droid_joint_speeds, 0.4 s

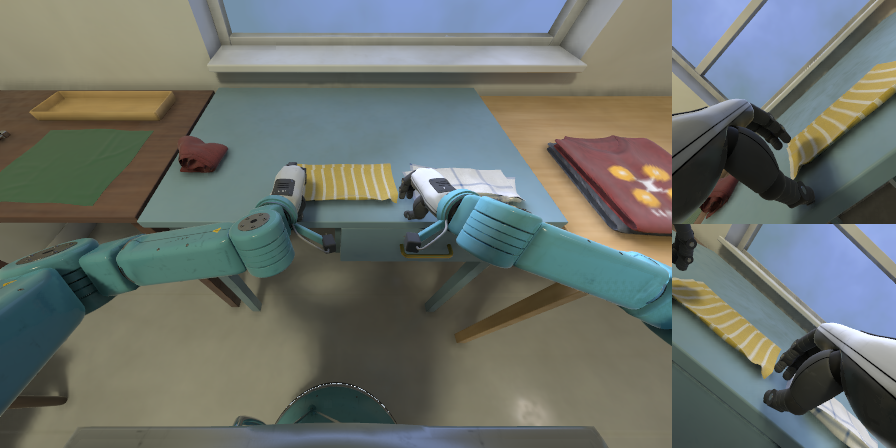R joints 58 49 -60 136 10 -79 70, 529 -150 831, 36 11 -93, 93 7 37, 26, tips 15 26 125, 21 66 125, 4 66 125. L joints 67 30 -77 126 -9 -93 78, 555 77 829, 51 0 -86, -86 1 -51, 61, tips 15 -1 125, 21 -77 125, 4 -78 125. Torso joints 167. Base. Head 0 54. Camera 205 0 1209, 58 0 -81, 0 -100 0

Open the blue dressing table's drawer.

[0.00, 0.69, 0.24, -0.10, 1.24, 0.86, -0.42, 0.75, 0.000, 0.000, 0.000, 0.000, 0.000, 0.000, 0.000, 0.000, 0.000, 0.11, 0.20, 0.18, 0.15, 0.51, 0.12, -0.22, 0.51, 0.003, -0.041, 0.001, 0.000, 0.000, 0.000, 0.000, 0.000, 0.000, 0.000, 0.000, 0.000, 0.000, 0.00, 0.00]
